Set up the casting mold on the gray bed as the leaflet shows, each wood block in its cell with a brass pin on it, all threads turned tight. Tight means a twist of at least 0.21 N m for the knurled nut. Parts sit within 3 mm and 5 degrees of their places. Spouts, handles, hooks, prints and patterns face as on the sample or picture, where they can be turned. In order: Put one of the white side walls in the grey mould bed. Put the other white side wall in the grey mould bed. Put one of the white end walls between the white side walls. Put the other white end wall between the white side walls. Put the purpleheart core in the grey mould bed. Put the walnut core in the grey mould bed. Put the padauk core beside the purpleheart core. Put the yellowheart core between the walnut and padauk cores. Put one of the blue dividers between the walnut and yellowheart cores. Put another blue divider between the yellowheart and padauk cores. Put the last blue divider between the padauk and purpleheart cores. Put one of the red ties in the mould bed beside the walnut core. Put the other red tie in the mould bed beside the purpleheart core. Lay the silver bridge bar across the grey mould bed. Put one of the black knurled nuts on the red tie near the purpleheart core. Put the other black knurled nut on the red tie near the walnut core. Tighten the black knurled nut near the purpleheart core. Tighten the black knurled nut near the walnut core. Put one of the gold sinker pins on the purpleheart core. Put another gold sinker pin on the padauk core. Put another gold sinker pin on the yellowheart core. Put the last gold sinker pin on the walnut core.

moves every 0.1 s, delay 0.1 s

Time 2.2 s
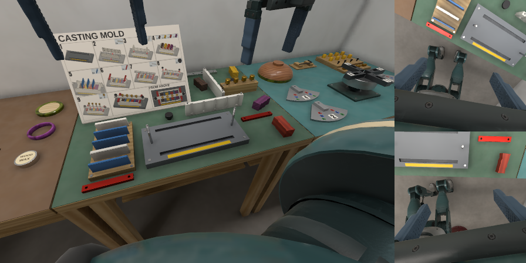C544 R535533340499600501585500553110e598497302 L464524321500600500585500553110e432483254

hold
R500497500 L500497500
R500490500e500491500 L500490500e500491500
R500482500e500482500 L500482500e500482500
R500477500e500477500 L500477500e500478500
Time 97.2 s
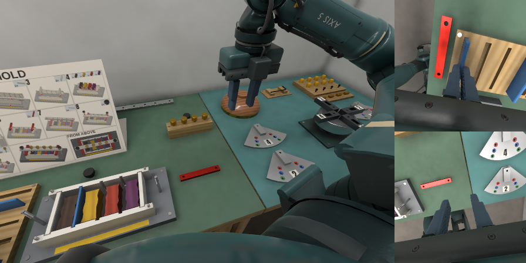C544 R526560335500600500596500528036e594534326 L384604266499600500470500596004e372530193

L504453503500496500500
L510451506500491500500
L521460512499483500500
L532473518499475500500e502477526
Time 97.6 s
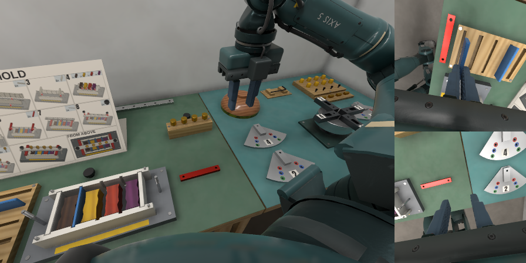C544 R526560335500600500596500528036e594534326 L386585267499600501464499593004e373526192

L540488523500469500500e504476534
L544499525500465499500e505480539
L545505525500464499500e507483542
L546506526500463500500e511483546
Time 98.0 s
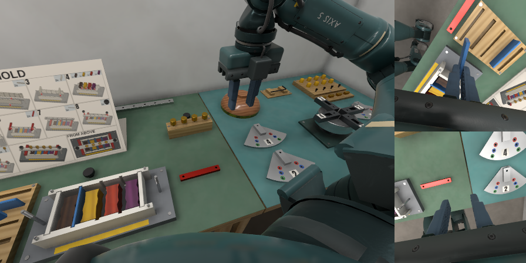C544 R526560335500600500596500528036e594534326 L402577276499600500428500569004e375516206

L546506526500463500500e514484546
L546506526501463500500e518485546
L545507526501463500500e522486545
R500500500 L544508525500464499500e525488544
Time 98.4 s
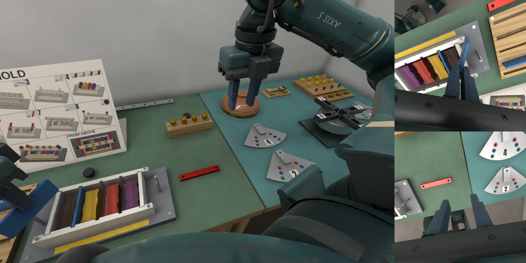C544 R526560335500600500596500528036e594534326 L422580287499600500403499522004e381509227

L538512521500469499500
L530515517500475500500
L518515510501485500500
L508512505501493500500
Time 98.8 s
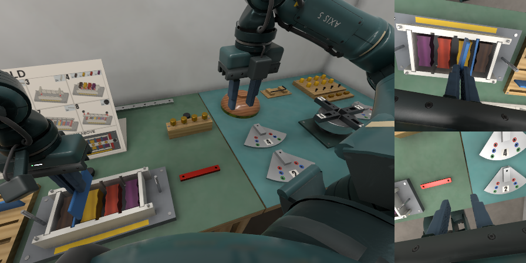C544 R526560335500600500596500528036e594534326 L438584296500600499402500481004e391506244

L502508501
hold
hold
hold
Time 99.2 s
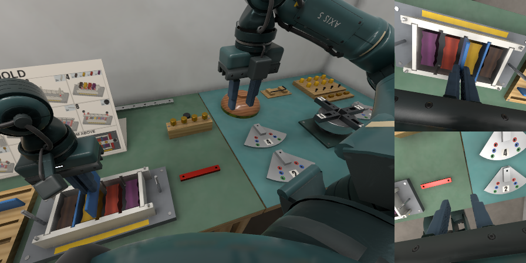C544 R526560335500600500596500528036e594534326 L441589298500600500404500471004e393507247

L500502500
L500505499
L501507499
L500507500
L500507500
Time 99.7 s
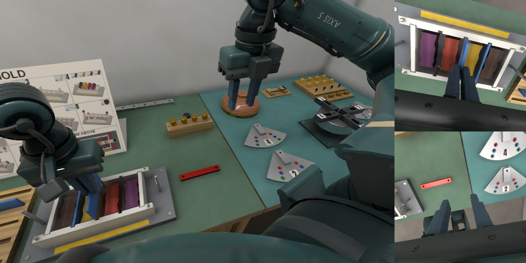C544 R526560335500600500596500528036e594534326 L441590298500600500404500471004e393508247

L500506500
hold
L500501500
hold
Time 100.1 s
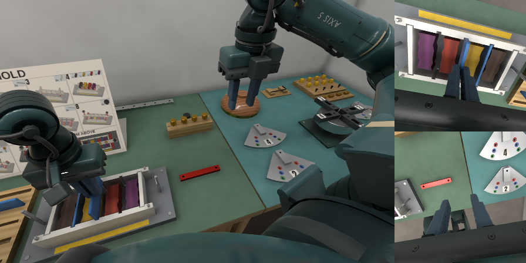C544 R526560335500600500596500528036e594534326 L441593298499600500404499471004e393509248

hold
L500505500
L500511500
L500517500
L500519500
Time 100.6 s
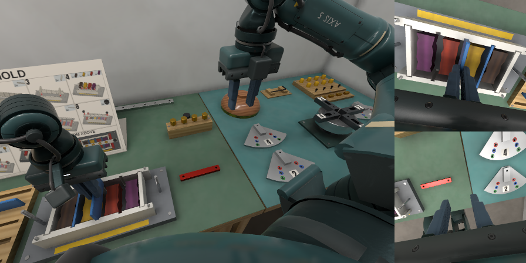C544 R526560335500600500596500528036e594534326 L441595298500600500404500471004e393510249

L500516500
L500510500
L500505500
L500502500500500500515
